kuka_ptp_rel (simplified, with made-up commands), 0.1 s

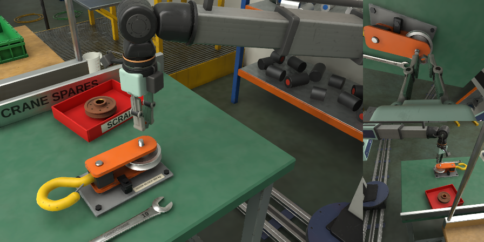R joints 25 99 169 169 0 -99 -135, 764 -338 135, 0 0 -100, -94 -33 0, 18. Torso joints 603. Base. Camera 1075 203 581, -49 -64 -59, -79 61 0

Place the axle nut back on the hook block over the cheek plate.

PTP_REL {A1 -0.20, A2 -0.32, A3 0.9, A4 1.0, A5 -0.01, A6 0.31, A7 -4.71}
GRIP(0.0)
